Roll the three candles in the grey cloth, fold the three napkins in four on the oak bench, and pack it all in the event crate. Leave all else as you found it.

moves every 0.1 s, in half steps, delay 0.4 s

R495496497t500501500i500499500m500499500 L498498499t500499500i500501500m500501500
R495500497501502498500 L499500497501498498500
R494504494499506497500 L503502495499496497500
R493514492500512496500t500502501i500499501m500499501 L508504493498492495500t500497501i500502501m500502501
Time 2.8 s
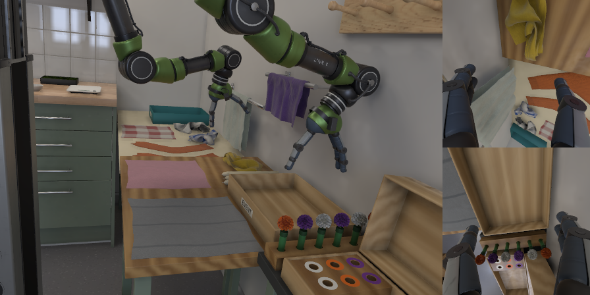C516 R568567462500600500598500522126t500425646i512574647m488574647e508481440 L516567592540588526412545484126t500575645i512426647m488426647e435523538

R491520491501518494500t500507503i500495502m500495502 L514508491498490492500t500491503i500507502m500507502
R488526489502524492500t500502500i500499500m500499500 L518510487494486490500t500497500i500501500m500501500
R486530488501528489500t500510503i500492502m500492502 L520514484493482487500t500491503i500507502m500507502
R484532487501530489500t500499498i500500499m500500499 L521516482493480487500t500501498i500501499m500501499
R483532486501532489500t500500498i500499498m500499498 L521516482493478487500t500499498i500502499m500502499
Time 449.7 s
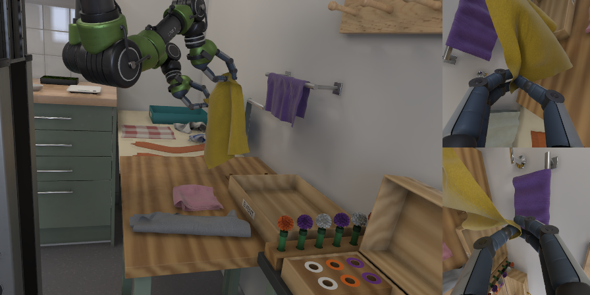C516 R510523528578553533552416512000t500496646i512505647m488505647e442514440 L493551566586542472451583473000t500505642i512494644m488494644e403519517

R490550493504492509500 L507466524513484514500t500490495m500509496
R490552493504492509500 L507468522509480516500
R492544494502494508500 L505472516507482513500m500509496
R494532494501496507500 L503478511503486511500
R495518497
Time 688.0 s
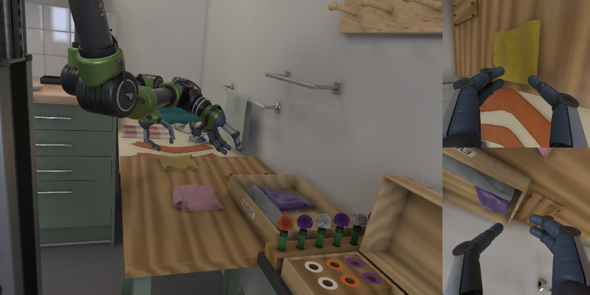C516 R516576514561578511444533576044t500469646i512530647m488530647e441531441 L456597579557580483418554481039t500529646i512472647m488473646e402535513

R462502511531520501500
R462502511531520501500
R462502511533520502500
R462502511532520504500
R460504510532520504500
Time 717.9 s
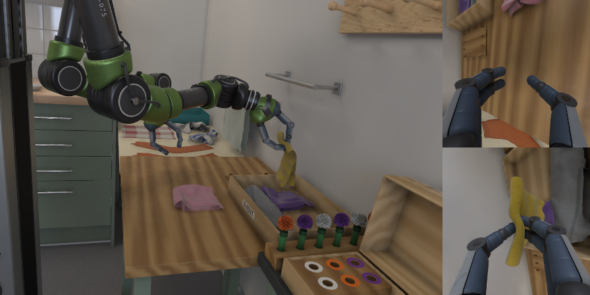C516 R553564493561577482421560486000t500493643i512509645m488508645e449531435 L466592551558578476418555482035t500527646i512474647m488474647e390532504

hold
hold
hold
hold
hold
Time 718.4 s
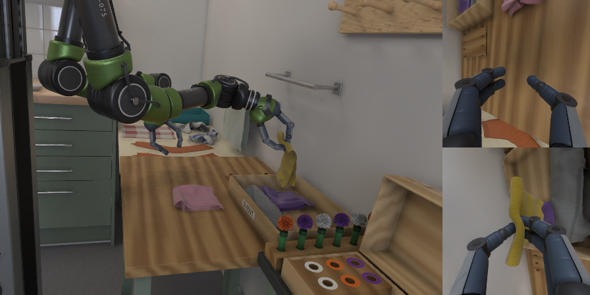C516 R553564493561577482421560486000t500493643i512509645m488508645e449531435 L466592551558578476418555482035t500527646i512474647m488474647e390532504

hold
hold
R504502500
R512504502 L500500496499500502500
R522506505 L500500491
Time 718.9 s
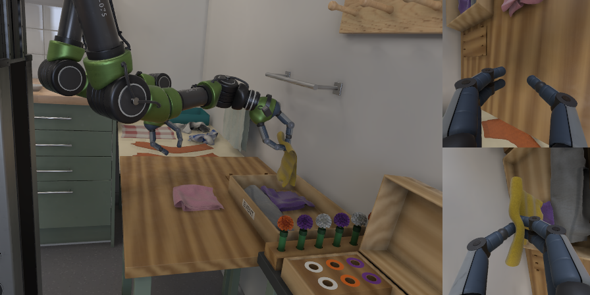C516 R553564493561577482421560486000t500493643i512509645m488508645e449531435 L466592551558578476418555482035t500527646i512474647m488474647e390532504

R530510507 L502500488
R538514509 L502500483499500502500
R542518511 L504500480501500503500
R543520509 L504500475498500504500
R543520509500498500500 L505500473
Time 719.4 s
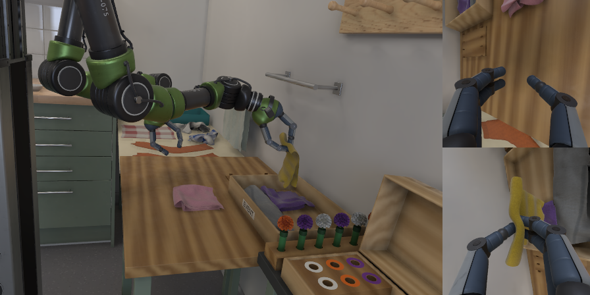C516 R556565493561577482421560486000t500493643i512509645m488508645e450530436 L466592550557578476418554481035t500527646i512474647m488474647e390532504

R540522510503498499500 L506502472496502503500
R538524509 L507502470
R536526508504498497500 L505502469
R533526506502498496500 L505500469497502501500
R530526507503498495500 L505500469
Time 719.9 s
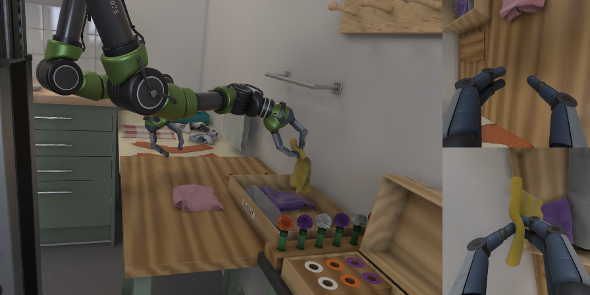C516 R566569496561577482421560485000t500493643i512509645m488508645e457527441 L468592546556579476417552481035t500527646i512474647m488474647e388532504

R527526505501500494500 L505500469496502503500
R521528502 L505502469
R513526500502500496500 L505502469
R503524499 L505502469497500501500
R490522497 L506500467497502501500
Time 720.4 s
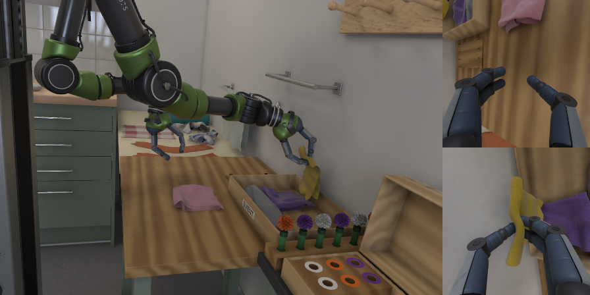C516 R574575498563576484423562486000t500493643i512509645m488508645e463523446 L469593539554580473416551481035t500527646i512474647m488474647e385532505

R482522495499500502500 L506500467497502501500
R477522492 L506500467496502503500
R477522492498500504500 L506502467
R476524494499500506500 L508502468
R474524493498500508500 L508502468497502501500
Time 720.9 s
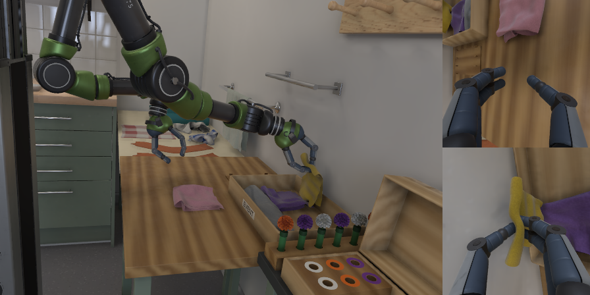C516 R575581498565575485424563486000t500493643i512509645m488508645e467520448 L471593533553580471415549481035t500527646i512474647m488474647e383531507

R472526492499500511500 L506500467
R472526492499500511500 L505500469496502503500
R473528495499500511500 L505500469
R473526495497500510500 L505502469
R474526493496500512500 L505502469499500502500
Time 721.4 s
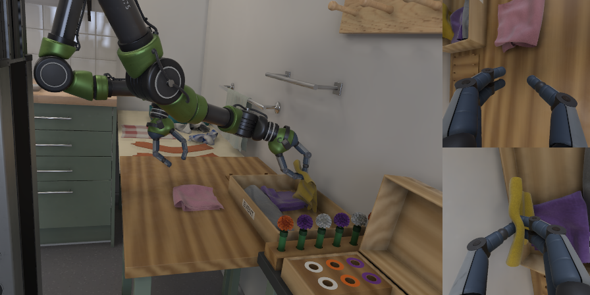C516 R570586497562577484421560486000t500493643i512509645m488508645e465522448 L473594526551580469414548481035t500527646i512474647m488474647e381531509

R472526492498500512500 L504502471
R474524493498500512500 L504502471499500502500
R474522493498500512500 L505502473499500502500
R474520493498500512500 L505502473
R476518494498500512500 L505502478499500502500
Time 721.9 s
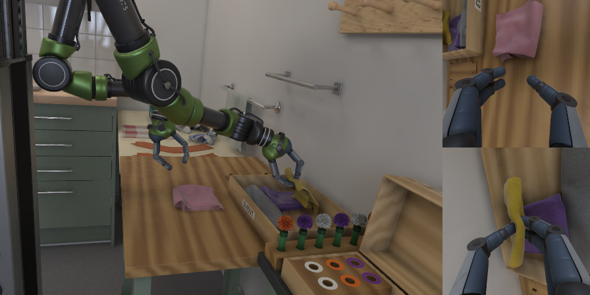C516 R565593496555582482416553485000t500493643i512509645m488508645e463523447 L474594519550581468413546481035t500527646i512474647m488474647e380531512

R479514493497500510500 L502502479499500502500
R485510494498500508500 L501502485
R488506496499500506500 L500502487499500502500
R493502496
hold
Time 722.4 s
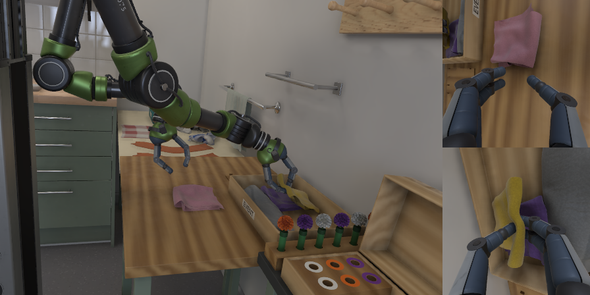C516 R559598495547586481412545484000t500493643i512509645m488508645e462524446 L475595514549581468413545480035t500527646i512474647m488474647e380531515

hold
R498498499 L498498499
hold
hold
hold
hold
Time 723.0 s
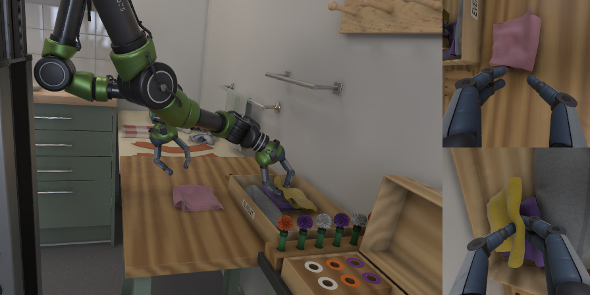C516 R557599494544588480410541483000t500493643i512509645m488508645e461524445 L476596512548582467412544480035t500527646i512474647m488474647e380532516

hold
Rt500509496i500492497m500491497
R496498498t500508496m500492497
R495498497t500506497i500494498m500493497
R493500496t500501500i500498500m500498499
R493500496t500494502i500504501m500505501
R492500498t500491503i500506502m500507502
R490498497t500488502i500508501m500510501
R488496496t500493501m500506501
R488496496t500495500i500505500m500506500
R486494497m500503500
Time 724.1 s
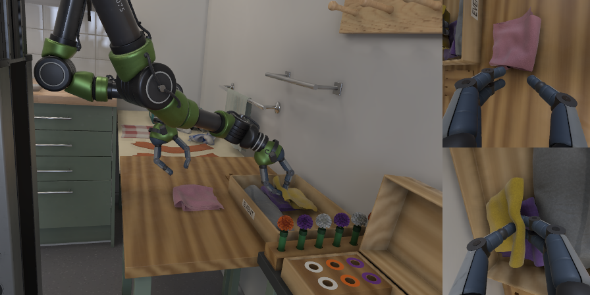C516 R557599494544588480410541483001t500492643i512510645m488509645e461525445 L476595512548581467412544480035t500527646i512474647m488474647e380532516

R486492497t500496500i500504500m500504500
R484492496m500503500
R485492494t500495500i500505500m500505500
R485490494
R484486496t500496500i500505500m500505500
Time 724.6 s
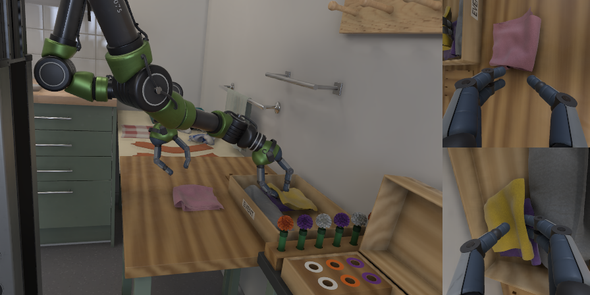C516 R554599494544588480410541483021t500480645i512518647m488519647e459526443 L476595512548581467412544480035t500527646i512474647m488474647e380532516

R482484495m500503500
R480480494t500496500i500504500m500504500
R479474493
R477468492t500497500i500503500m500503500
R476464494
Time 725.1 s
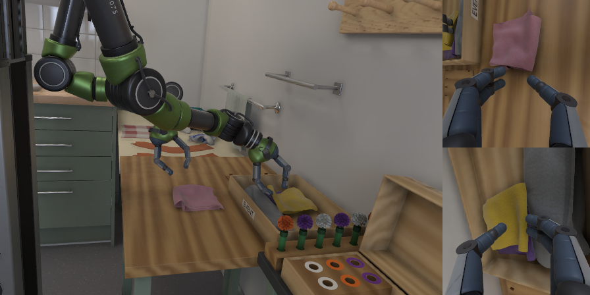C516 R551597493544588480410541483033t500475645i512524647m488524647e456528441 L476595512548581467412544480035t500527646i512474647m488474647e381532516

R475460491504504497500t500498500i500502500m500502500
R474456489510508494500t500499500
R475454487515512492500
R478454486519514490500
R481460485519514490500
